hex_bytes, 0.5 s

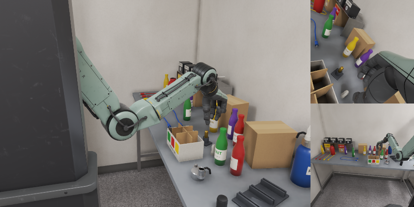R 247 395 921, 3 100 5, 66 -6 75, 38, tips 20 28 149, 31 85 150, 8 85 150, -14 48 80. Base. Camera 590, 0 33 94, 100 0 0

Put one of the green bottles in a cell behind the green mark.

5697867D68077C3C19AB6800800800800800800800800800800800800800800800
